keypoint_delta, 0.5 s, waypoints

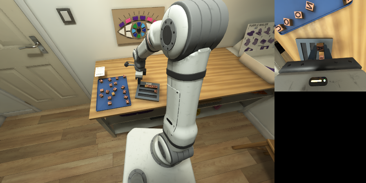R 15 537 495, 0 100 1, 8 -1 100, 23. Camera 620, 0 80 59, 100 0 0

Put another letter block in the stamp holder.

R536514500501500523500501477
